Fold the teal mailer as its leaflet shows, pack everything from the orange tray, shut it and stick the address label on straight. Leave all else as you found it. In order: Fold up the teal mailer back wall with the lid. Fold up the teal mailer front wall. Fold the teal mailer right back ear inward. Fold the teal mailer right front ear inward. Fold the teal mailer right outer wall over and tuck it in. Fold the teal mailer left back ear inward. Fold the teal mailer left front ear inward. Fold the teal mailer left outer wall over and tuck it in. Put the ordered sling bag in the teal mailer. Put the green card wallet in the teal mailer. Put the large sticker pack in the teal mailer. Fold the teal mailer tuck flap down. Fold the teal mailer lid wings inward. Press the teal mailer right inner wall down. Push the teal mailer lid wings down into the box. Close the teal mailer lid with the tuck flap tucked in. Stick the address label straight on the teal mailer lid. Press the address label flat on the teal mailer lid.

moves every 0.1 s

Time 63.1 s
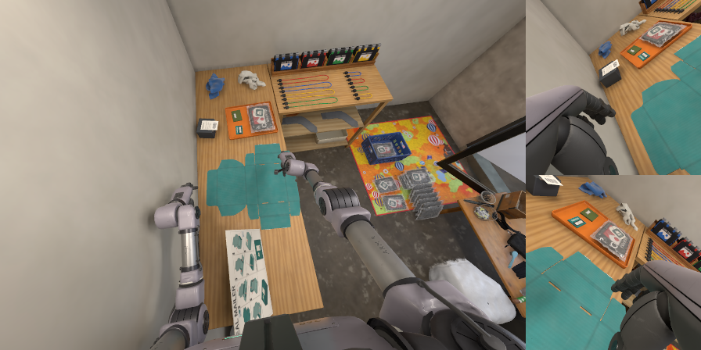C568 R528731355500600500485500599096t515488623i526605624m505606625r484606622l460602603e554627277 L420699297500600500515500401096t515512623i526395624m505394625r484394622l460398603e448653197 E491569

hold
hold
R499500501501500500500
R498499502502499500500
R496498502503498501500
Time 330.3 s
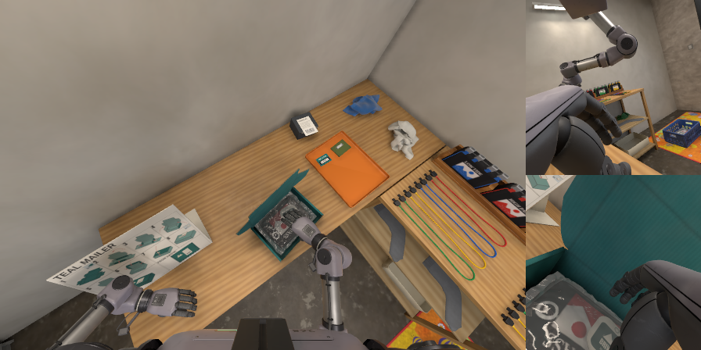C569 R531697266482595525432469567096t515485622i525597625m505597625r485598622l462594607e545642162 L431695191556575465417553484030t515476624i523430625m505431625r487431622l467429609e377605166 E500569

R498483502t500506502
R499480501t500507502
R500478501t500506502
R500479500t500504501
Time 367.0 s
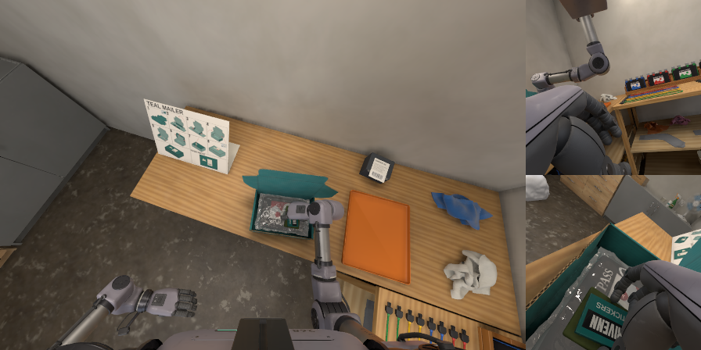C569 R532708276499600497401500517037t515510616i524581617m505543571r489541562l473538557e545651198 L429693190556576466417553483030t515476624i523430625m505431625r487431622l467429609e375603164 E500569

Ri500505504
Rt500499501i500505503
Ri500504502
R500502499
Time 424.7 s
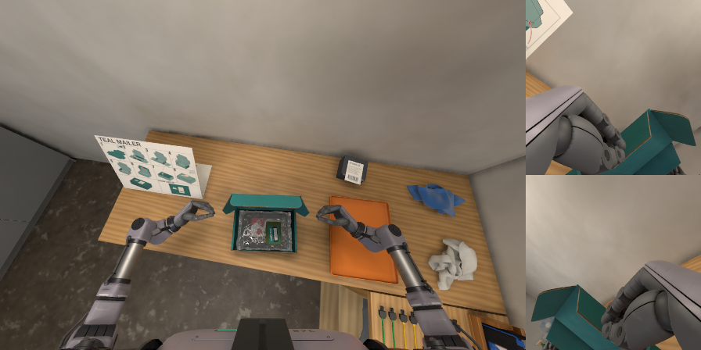C569 R556673274400501491491496600000t515541624i521551625m505550625r489551622l471552610e608632187 L449673277599501485485505401000t514459624i521449626m505450625r489449622l471448610e395636191 E500569

R493500503500497500500 L492500492500497500500 B502500486
R495500502500498500500 L495500494 B502500490
R497500501 L498500497 B501500495
Rt501503499
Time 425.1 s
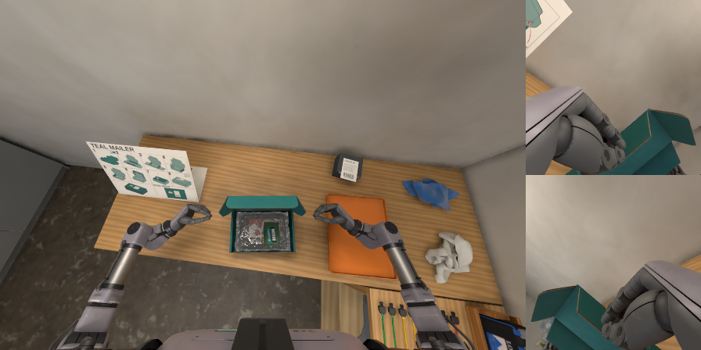C569 R556671276401500487487496599000t515541624i521551625m505550625r489551622l471552610e610632190 L449671276599501488488505401000t514459624i521449626m505450625r489449622l471448610e395631189 E500569

hold
hold
hold
R497499504499497500500 L503499504499503500500
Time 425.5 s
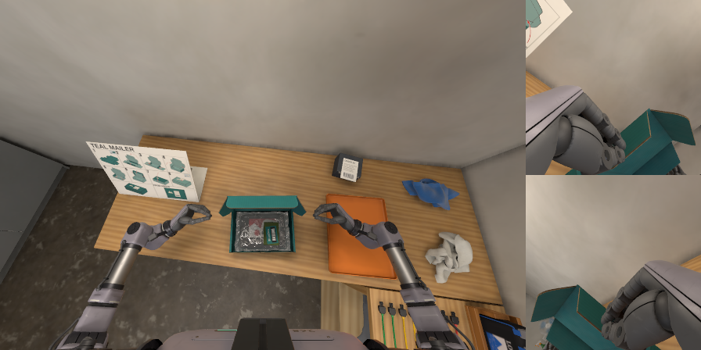C569 R556671276401501487487496599000t515541624i521551625m505550625r489551622l471552610e610632190 L449671276599501488488505401000t514459624i521449626m505450625r489449622l471448610e395632189 E500569

R494498509499495500500t500497500i500503501m500505501r499506501l499505501 L506498508499505500500t500502500i500497500m500495501r500495501l499495501
R492496512499494500500t500484501i502518502m500514502r499514501l496518501 L508497511499506500500t500516501i501486502m500486502r498482502l497487501
R492496511499494500500t500475501i503528501m500525501r498525501l495523500 L508496511499506500500t500526501i502475501m500474503r497472500l495477501
R492496510499493500500t500475501i502520500m500525500r498524499l495522499 L508497511499507500500t500526500i502478500m500475500r498479499l495476499
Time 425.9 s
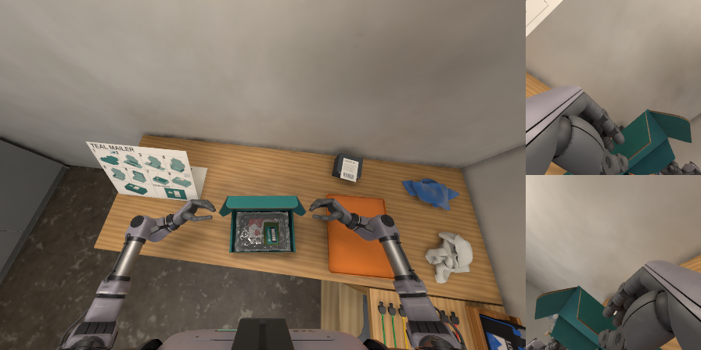C569 R553670280402500479479497598024t515527625i522568627m505564626r488565623l468568611e607635195 L452670279598500480480503402023t514473625i522435627m505435627r487432623l468434611e398635194 E500569

R492497511499493500500t500485500i501514498m500516499 L508497511499507501500t501515499i501486498m500485498
R492497511498494500500m500508499r499507499l499507499 L508497511498506501500i501492498m500493498r499494499
R491497511498494500500 L508497510498506500500
R492497511499493500500 L508497510499507500500t500501500i500497500
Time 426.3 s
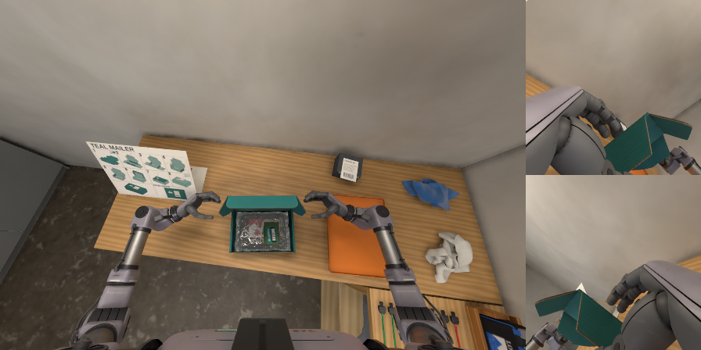C569 R549669284405499470470500595054t515512625i524582625m505581625r486581622l465582610e602639201 L455669284595500470470500405053t515488624i524419625m505419625r486418621l465418610e403639201 E500569

R492496511499493500500r500501500 L508496511499507500500
R492496511499494499500 L508496511499506500500
R492497510499494499500 L508497510499506500500
R492497510499493500500 L508497510499507500500
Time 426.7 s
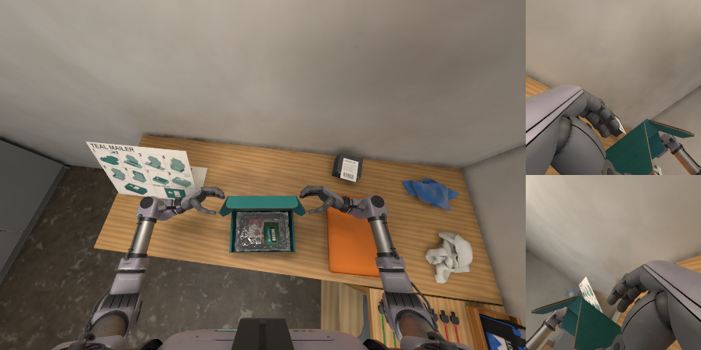C569 R546667289408499460460501592055t515512625i524582625m505582625r486582622l465582609e598642209 L459667288592499461461499408055t515488624i524418625m505419625r486418621l465418609e407641208 E500569

R492497511499493500500 L508497511499507500500
R491497511499494500500 L508497511499506501500
R491497511499494500500 L508497510499506501500
R492497510499494500500 L508497509499506500500
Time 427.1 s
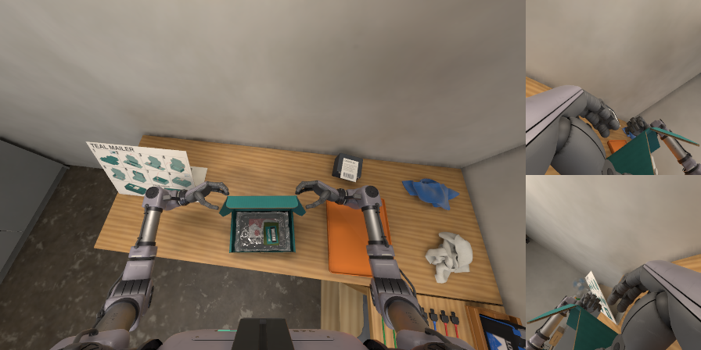C569 R542666293413498451451503587055t515512625i524582625m505582625r486582622l465582609e592644218 L462666292588499452452497412055t515488624i524418625m505419625r486418621l465418609e412643217 E500569

R492497508499494500500 L508497508499506500500
R491498498 L510498499
R488499488 L512499489
R484500483 L516500483
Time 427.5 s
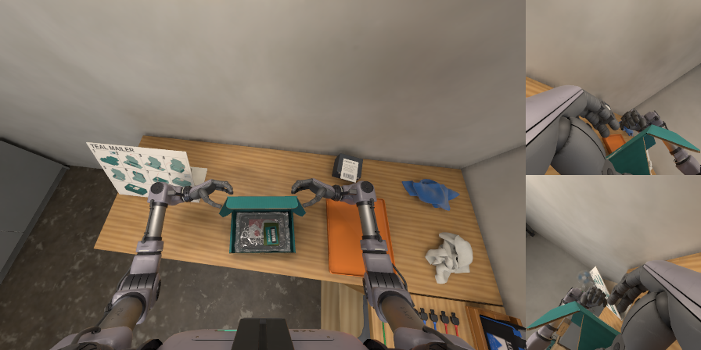C569 R538665292415498447447503584055t515512625i524582625m505582625r486582622l465582609e589645219 L466665292585498447447497415055t515488624i524418625m505418625r486418621l465418609e416645218 E500569

R480500486 L520500487
R478499493500500500500 L522499494
R479499498 L520500498
R486499500 L513499500
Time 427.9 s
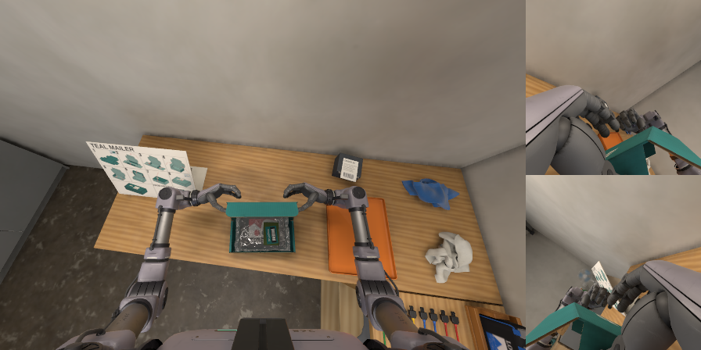C569 R531665289416498446446504584057t514510625i524582625m505582625r486582622l465582609e583647215 L474665288585498447447496415057t515490624i524418625m505419625r486418621l465418609e421647214 E500569

R494500499 L505500499t500496500
R498501495504500500500t502505499 L502501495504500500500t501495500
R499501490508500500500 L501501490508500500500
R499502486511501500500t502506500 L501502486510499500500t501494500
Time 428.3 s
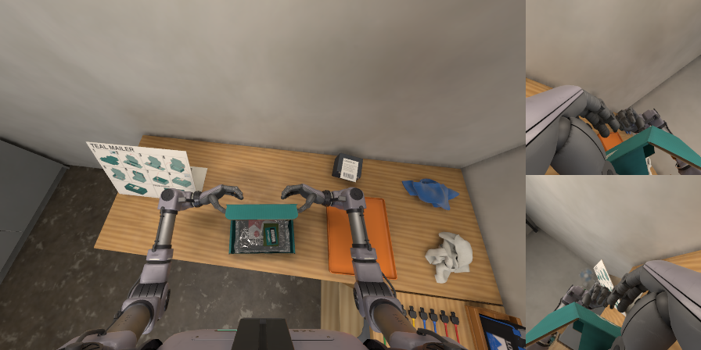C569 R529665287416501446446499584057t515510624i524582625m505582625r486582622l465582609e583648213 L476665286585501447447501415057t515490624i524418625m505419625r486418621l465418609e422647212 E500569

R499503484512501500500 L501503484512499500500
R499504484513501501500 L500504484513500500500t500494500
R500505484513500501500t500503500 L500505485514500499500
R500506485513500500500t499502500 L500506485513500499500t499497500
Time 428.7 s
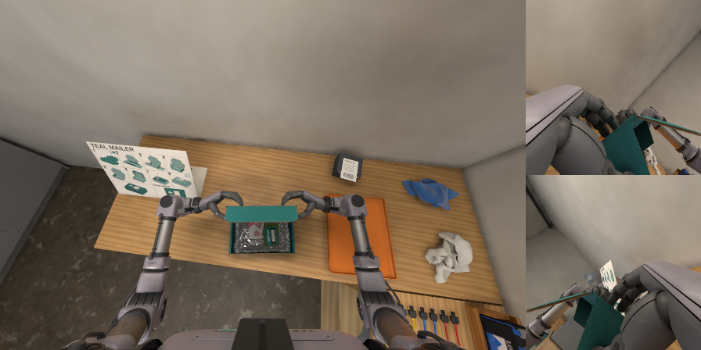C569 R528667280415510448447483583053t517514624i524582625m505582625r486582622l465582609e584647207 L476667280585511448447517417053t516486624i524418625m505419625r486418621l465418609e421647207 E500569

R500506485513500500500t499501500 L500506485513500500500t499499500
R500507486513500500500 L500507486512500500500
R500508486513500500500t498500500 L500508487512500500500t499500500i500501500
R500507488511500500500 L501508488511500500500
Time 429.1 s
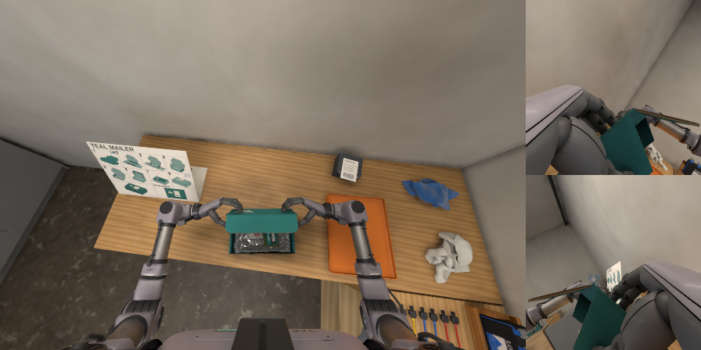C569 R529670274416521451446467578054t516513624i524582625m505582625r486582622l465582609e585647203 L476671274585521451447533422053t516486624i524417625m505418625r486418621l465418609e420647202 E500569

R499506490509500500500t498500500 L500506490510500500500t498500500
R499503495505500500500 L500503495t498500500
Rt498500500 L500502498502500500500t498500500i500502500
Lt499500500
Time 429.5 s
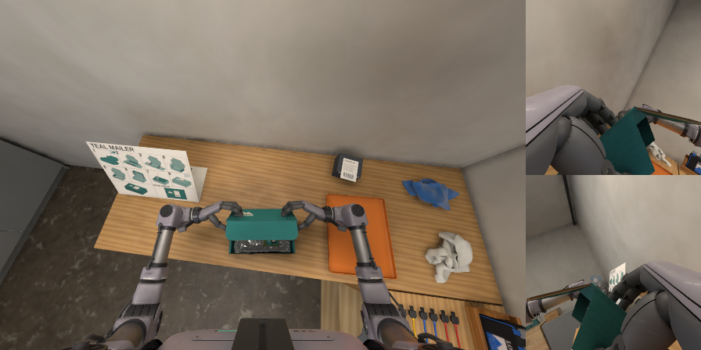C569 R528672271416525453446461575055t515512624i524582625m505582625r486582622l465582609e585647201 L476672271585525453447540425055t515488624i524417625m505418625r486418621l465418609e420646200 E500569

hold
R500501500501500500500
R500502497504500501500 L501502497503500500500
R500504494506500501500t500501500 L501504494507500500500
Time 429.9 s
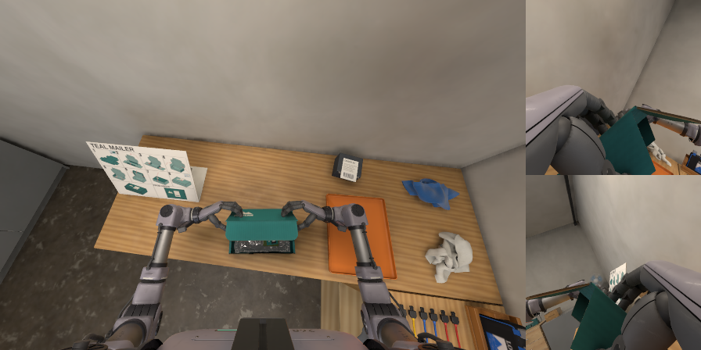C569 R528672271415526453447459574055t514512624i524582625m505582625r486582622l465582609e585647201 L476673271585526454447541426055t515488624i524417625m505418625r486418621l465418609e420646200 E500569

R500506491508500500500 L500506491509500500500i500503500
R500507490510500500500 L500507490510500500500
R500508490511500500500 L500508490510500500500
R499509491511500500500 L500509490510500500500
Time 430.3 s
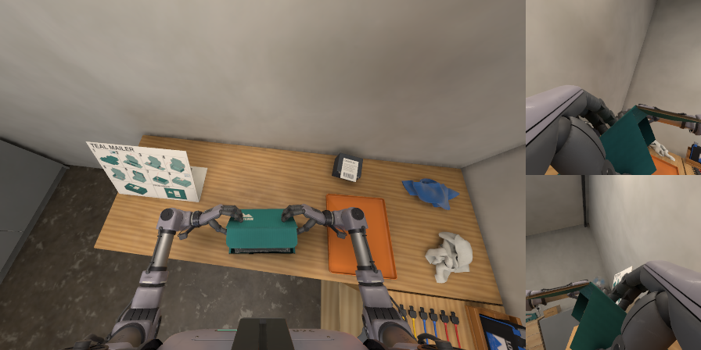C569 R529676267416532457446448567056t515511624i524582625m505582625r486582622l465582609e585646198 L476676267585532458447552433055t515488624i524418626m505418625r486418621l465418609e419646197 E500569

R499508492510500500500 L501509491511500500500
R499508492510500500500 L501509492511500500500t500500501
R500508493510500500500 L501508493509500500500
R500507494508500501500 L500507494508500500500t500499500
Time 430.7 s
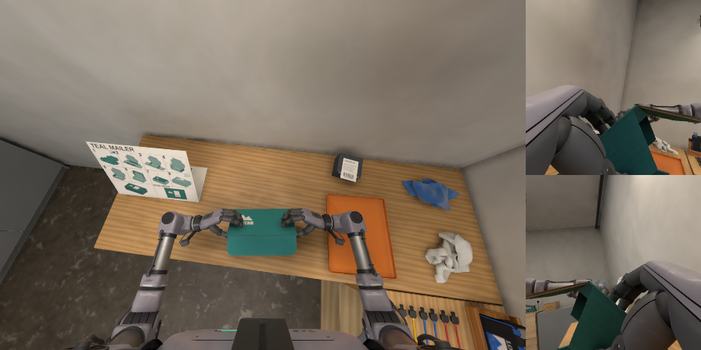C569 R528679264416538463446439559056t515511624i524582625m505582625r486582622l465582609e585646196 L476680263585538464447561441056t515489625i524418626m505418625r486418621l465418609e420646195 E500569

R500504497505500501500 Lt500500499i500502500r500501500l500501500
L501502499t500495499i500503500m500501500r500505500l501504500
Lt500493500m500502500l501505500
Lt500492500i500505500m500503500r500505500l501504500
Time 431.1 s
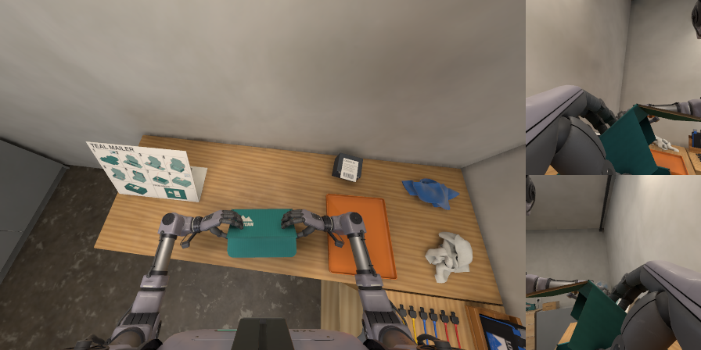C569 R529680263415539464447436556056t515511624i524582625m505582625r486582622l465582609e585646196 L476681263585540465447564444055t515489624i524418626m505419625r486421621l465421609e420646195 E500569

Rt499502501 Lr500503500l501503500
Lr500503500
Lt500498500i500504500
Lt500499500i500503500
